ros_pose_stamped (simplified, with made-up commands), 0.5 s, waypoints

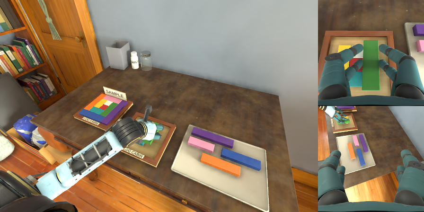R 535 -284 344, 32 73 -60, 94 -30 14, 112, tips 19 -66 131, 19 66 131, -19 66 131, -19 -66 131. L 492 241 74, 71 1 -70, 1 -100 0, 29, tips 19 23 131, 19 -23 131, -19 -24 131, -19 24 131. Base. Camera 128 36 582, 66 32 -67, 44 -90 0
right_pose: {position: {x: 0.5350, y: -0.2839, z: 0.3440}, orientation: {x: -0.704, y: -0.553, z: -0.392, w: 0.209}}
right_gripper: {position: 0.1117}
right_thumb: {thumb_x: 0.0186, thumb_y: -0.0659, thumb_z: 0.1312}
right_index: {index_x: 0.0186, index_y: 0.0657, index_z: 0.1312}
right_middle: {middle_x: -0.0186, middle_y: 0.0657, middle_z: 0.1312}
right_ring: {ring_x: -0.0186, ring_y: -0.0657, ring_z: 0.1312}
left_pose: {position: {x: 0.4923, y: 0.2415, z: 0.0744}, orientation: {x: -0.922, y: -0.006, z: -0.387, w: 0.004}}
left_gripper: {position: 0.0289}
left_thumb: {thumb_x: 0.0186, thumb_y: 0.0225, thumb_z: 0.1312}
left_index: {index_x: 0.0186, index_y: -0.0226, index_z: 0.1310}
left_middle: {middle_x: -0.0186, middle_y: -0.0236, middle_z: 0.1313}
left_ring: {ring_x: -0.0186, ring_y: 0.0236, ring_z: 0.1314}
base: {forward: 0.0000, left: 0.0000, turn_left: 0.000}

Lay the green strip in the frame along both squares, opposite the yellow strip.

right_pose: {position: {x: 0.5349, y: -0.2840, z: 0.3440}, orientation: {x: -0.705, y: -0.553, z: -0.392, w: 0.209}}
left_pose: {position: {x: 0.4915, y: 0.2408, z: 0.0557}, orientation: {x: -0.919, y: 0.019, z: -0.387, w: 0.064}}
left_gripper: {position: 0.0292}
left_thumb: {thumb_x: 0.0186, thumb_y: 0.0229, thumb_z: 0.1312}
left_index: {index_x: 0.0186, index_y: -0.0229, index_z: 0.1311}
left_middle: {middle_x: -0.0186, middle_y: -0.0126, middle_z: 0.1293}
left_ring: {ring_x: -0.0186, ring_y: 0.0126, ring_z: 0.1284}
